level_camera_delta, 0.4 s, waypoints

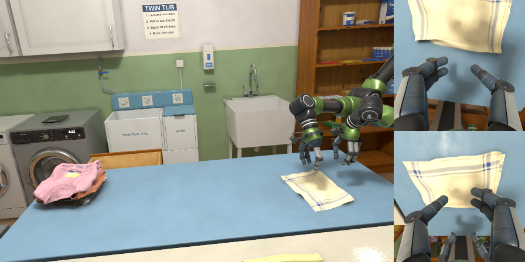R 427 494 1026, 5 100 2, -19 -1 98, 42, tips 0 -30 146, 12 29 147, -12 29 147. L 561 492 1052, -17 99 -3, -20 0 98, 42, tips 0 30 146, 12 -29 146, -12 -29 146. Base. Camera 1458, -2 31 95, 100 6 0

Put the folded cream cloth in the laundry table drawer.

R463487480499492500501t500500500i500500500m500500500 L457489490500492499501t500500499i500500500m500500500 B500500500
